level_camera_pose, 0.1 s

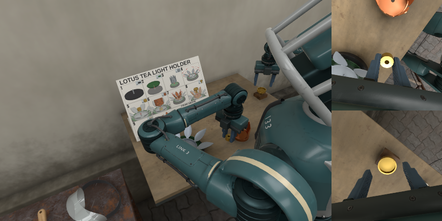R 449 627 900, -1 100 0, 95 1 -31, 65. L 183 617 540, -1 100 0, 62 1 -78, 25. Base. Camera 1571, -7 64 76, 99 11 0
R612657475499600500595501469065 L546654385499600500562501422025 B500500500

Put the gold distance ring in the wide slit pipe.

L533649386499600500562500422000
